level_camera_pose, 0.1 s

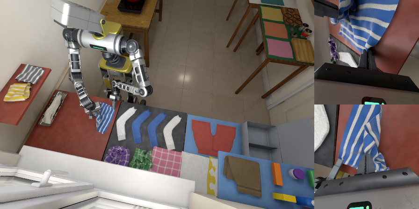R -447 1129 469, 6 100 3, -91 7 -40, 2. L -345 1178 540, -19 69 -69, 19 72 67, 3. Base. Camera 1980, 2 90 44, 100 -2 0
R388782367506600503409507460002 L414794385481569431519572567003 B500500500

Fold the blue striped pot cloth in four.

R392786369501600501408501460003 L414794385481569431519572567000
